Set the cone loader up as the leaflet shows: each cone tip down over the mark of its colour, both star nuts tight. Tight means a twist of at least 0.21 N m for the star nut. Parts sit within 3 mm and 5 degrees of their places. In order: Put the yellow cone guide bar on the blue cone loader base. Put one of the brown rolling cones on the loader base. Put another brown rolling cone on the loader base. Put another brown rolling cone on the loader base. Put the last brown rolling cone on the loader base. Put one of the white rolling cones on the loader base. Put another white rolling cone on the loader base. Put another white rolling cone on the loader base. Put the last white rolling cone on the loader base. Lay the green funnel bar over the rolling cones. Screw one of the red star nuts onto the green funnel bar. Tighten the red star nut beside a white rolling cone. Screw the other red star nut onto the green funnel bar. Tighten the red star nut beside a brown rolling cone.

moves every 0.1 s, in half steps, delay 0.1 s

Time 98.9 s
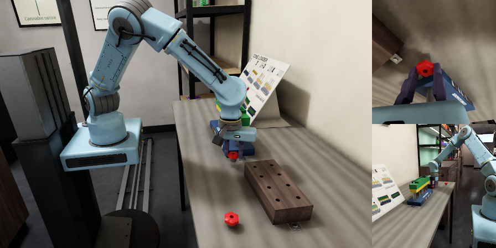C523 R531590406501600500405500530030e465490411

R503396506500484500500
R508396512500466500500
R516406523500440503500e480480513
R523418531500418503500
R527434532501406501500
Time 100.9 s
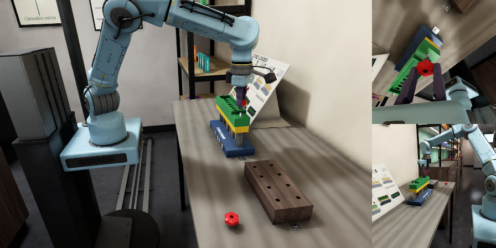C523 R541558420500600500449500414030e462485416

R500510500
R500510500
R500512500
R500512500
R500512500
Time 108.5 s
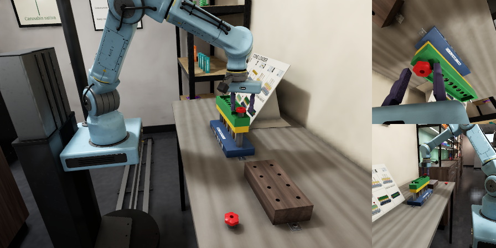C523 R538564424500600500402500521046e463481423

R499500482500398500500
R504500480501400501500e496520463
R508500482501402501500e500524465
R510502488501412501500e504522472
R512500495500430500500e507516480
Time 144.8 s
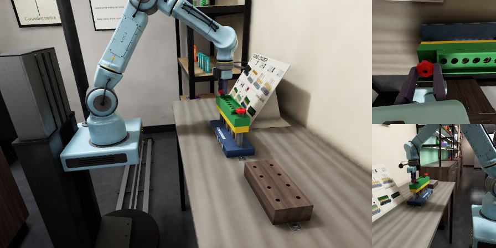C523 R537565475500600500516500401030e465474482

R494496500500542500516
R497496500500522500500
hold
hold
R500500500500498500500
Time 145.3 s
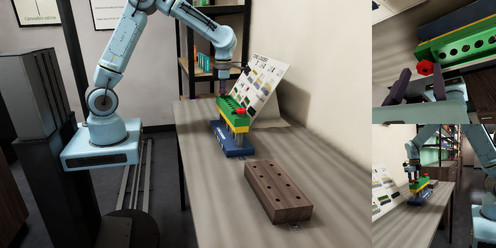C523 R536564474500600500496500400046e465474484

R500500497500486500500
R503502492500468500500
R510502491500442500500
R516500497500420500500
R517500504499404501500
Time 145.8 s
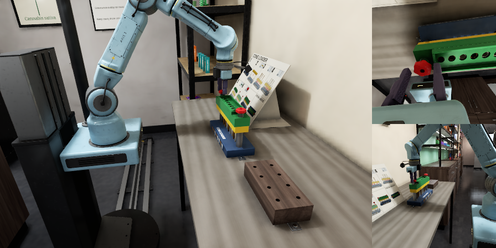C523 R538564473500600500536500407046e466474480

R518500508499394501500
R518500514500388500500e514504471
R513500518500386500500e511502471
R509500519499388501500
R505500520499388501500
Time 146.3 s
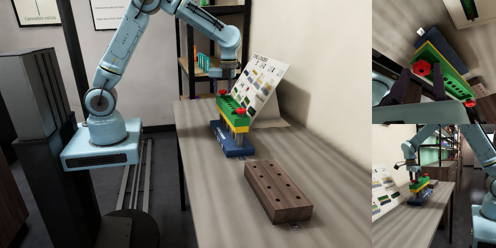C523 R542564477500600500599499483046e469475474

R500500521501388501500
R496500520501388501500
R491500519499388501500
R488500516499390501500
R485500513500388500500
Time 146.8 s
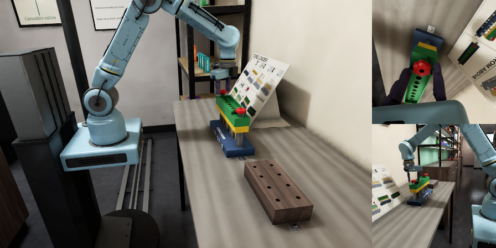C523 R541564482500600500564500577046e469475469

R483502510500390500500
R480500508499390501500
R479500503499390501500e492496470
R480500496500388503500
R479500492500388503500
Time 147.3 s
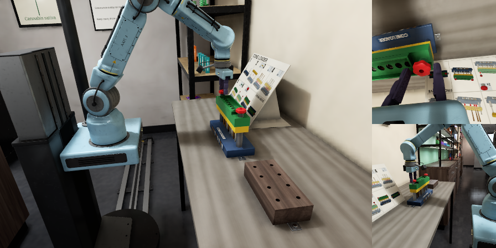C523 R535564483500600500465500594046e467473462

R481500491500390500500
R485500487500392500500
R490500483500394500500
R492502483500394503500
R494500481500394503500
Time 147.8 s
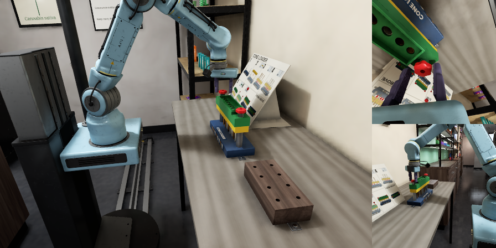C523 R532564480500600500402500520046e465473454

R500500479500394500500
R502500479500394500500e505510458
R507502480500394503500
R514502482500392503500
R515500487500394500500
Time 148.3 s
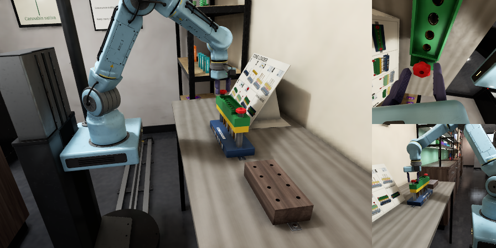C523 R533564475500600500430500428046e467476444

R515500489500400500500
R514500495500416503500
R513500502500436503500
R507500507500460500500
R504500507500480500460
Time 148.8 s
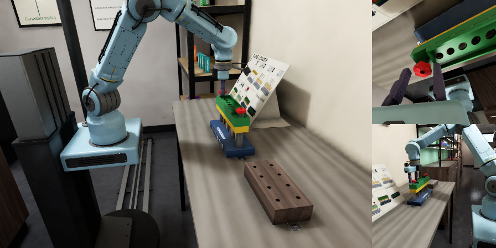C523 R536564474500600500493500400046e470480439

R501500504500494500460
R501500501500498500460
R499500501500500500462
hold
hold
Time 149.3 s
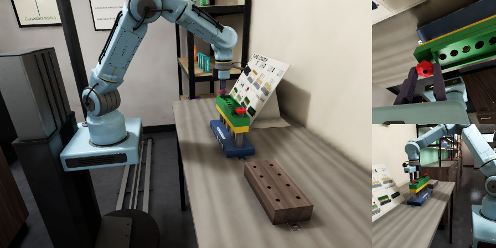C523 R536564475500600500496500400030e471480439

hold
hold
R496500498500530500500
R493500501500562500500
R490500504500584500500
R490500507500598497500
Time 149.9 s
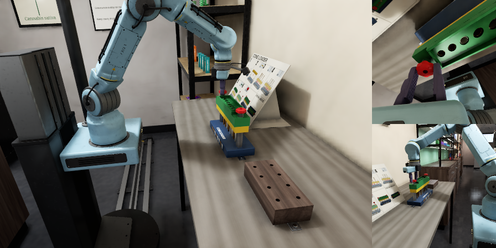C523 R535564475500600500459500409030e469478442

R491500508500604497500e486484526
R492500510500604497500
R495500513500604497500
R498498513500604497500
R501498513500606497500
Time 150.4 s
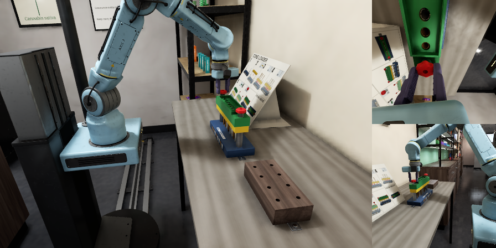C523 R533564478500600500401500483030e467474450

R504498513500604497500
R506498513500606497500
R509498510500606497500
R512498510499608496500
R514498506497610497500
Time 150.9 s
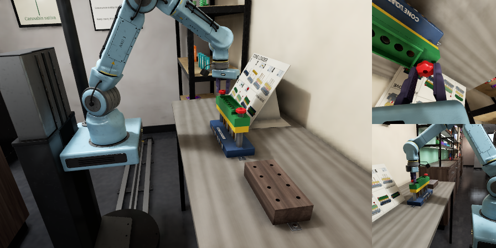C523 R534564482499600501432499574030e467473459

R515498505499610499500
R517498501499610499500
R517498498499612499500
R517498495497610497500
R515496492497608497500e503502519
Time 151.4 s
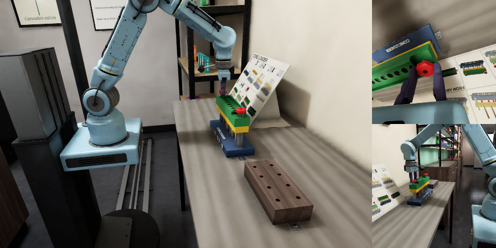C523 R538565482500600501529499596030e468474466

R512496489499608499500
R510496488499608499500
R508496485499608499500
R505496485500610500500
R501496483500610500500
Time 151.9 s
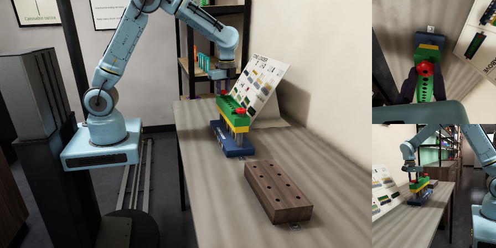C523 R540565479500600500597500526030e469474472

R498496483500612497500
R495496483499610499500
R492496485499610499500
R489496488499608499500
R488496490499608499500
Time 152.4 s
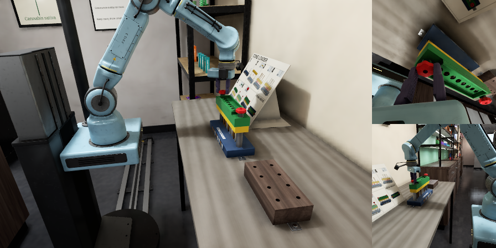C523 R539565476500600500571500430030e467474478

R485496492500608500500
R485496495500604500500
R486496499499592499500e488496516
R487496501499576499500e488496514
R490496501500560500500e492502527
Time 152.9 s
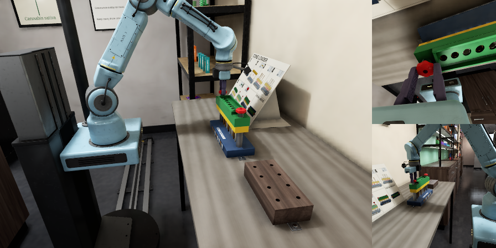C523 R536565475500600500490500400030e465474483

R491496502500544500500e494506535
R494496503500534500500e496506534
R494496503500526500500
R496496501500520500500e498504521
R497496503500512500500
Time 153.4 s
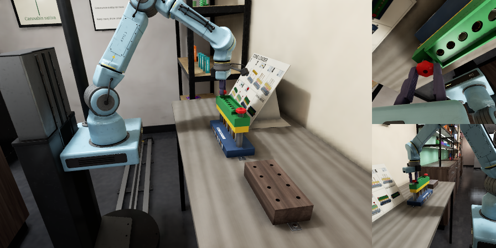C523 R535565475500600500461500408030e464475491

R497496503500506500500
hold
R499496501
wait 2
R497496503500506500500e497502508
R497496503500510500500e497502514
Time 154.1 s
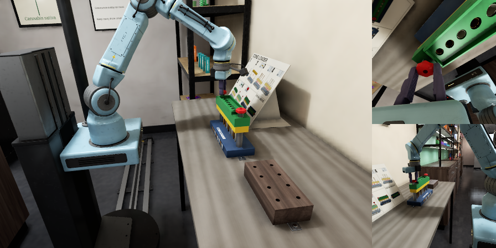C523 R535565475500600500459500409030e464476493

Re498502510
hold
hold
R499496501501502501516
hold
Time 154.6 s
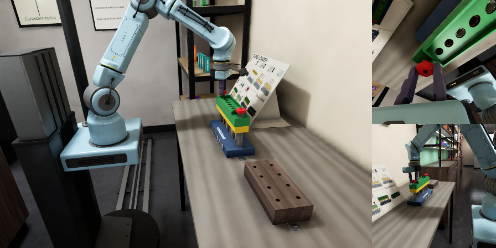C523 R535565475500600499456500410030e464476494

R500498503500502500500
hold
R497494500
R496482496e491498508
R495472494501496499514e487496515
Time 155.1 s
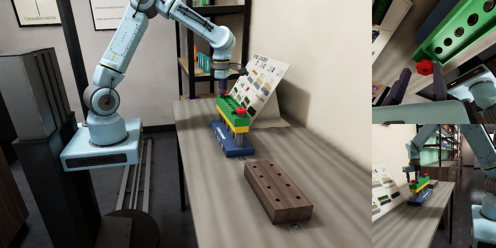C523 R534563475500600500455500411046e463476494

R494466497500492497500e481494515
R489464497496480493500e468488515
R483462496492464483500e447476505
R477462499494450476500
R473462497496444471500
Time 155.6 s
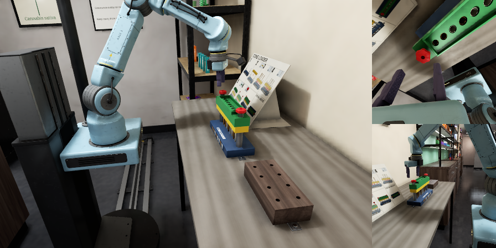C523 R532554474510599498473500404060e452470495

R473464497497440470500
R472466501500440470500
R472468501504440469500
R470466503508438471500
R471468504511440474500
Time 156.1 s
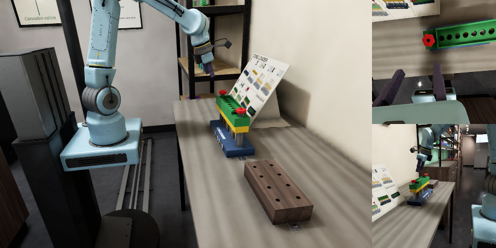C523 R524544474536592511530500405060e430460472

R473474506512448478500
R476480506512454481500
R481486503511464485500
R489494502508476490500
R494498503504488496500
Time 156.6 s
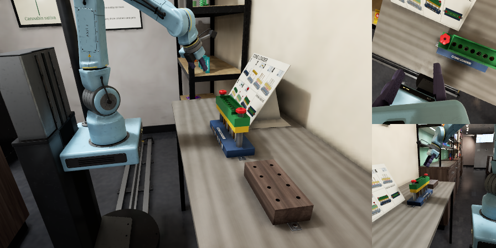C523 R518538475542583537566500425060e423459463

R499500501501496499500
hold
hold
hold
hold
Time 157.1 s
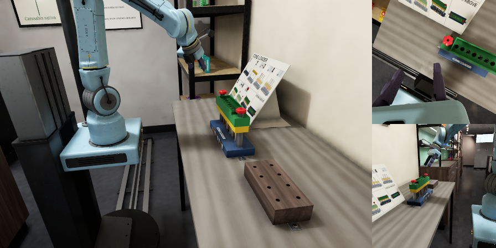C523 R517538475542582539569500427060e423459463

hold
hold
hold
hold
hold
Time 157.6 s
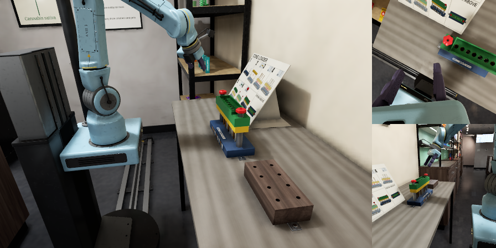C523 R517538475542582539568500427060e423459463

done
